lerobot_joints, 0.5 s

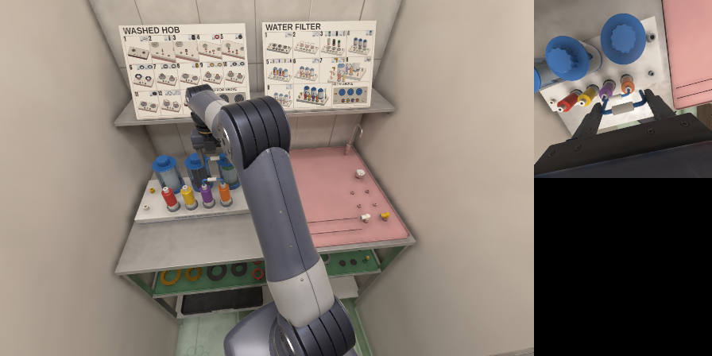R joints -4 42 56 -1 81 22, 616 33 253, 2 -2 -100, -32 -95 1, 76. Torso joints 509. Base. Camera 15 119 738, 64 -30 -70, -43 -90 0
{"j1.pos": -3.8, "j2.pos": 42.4, "j3.pos": 55.5, "j4.pos": -1.0, "j5.pos": 81.2, "j6.pos": 22.4, "grip.pos": 69, "t1.pos": 509.0, "forward.pos": 0.0, "left.pos": 0.0, "turn_left.pos": 0.0}

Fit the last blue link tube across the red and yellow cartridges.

{"j1.pos": -14.5, "j2.pos": 51.8, "j3.pos": 42.0, "j4.pos": -0.4, "j5.pos": 85.8, "j6.pos": 32.9, "grip.pos": 61, "t1.pos": 509.0, "forward.pos": -0.1, "left.pos": -0.2, "turn_left.pos": 0.0}
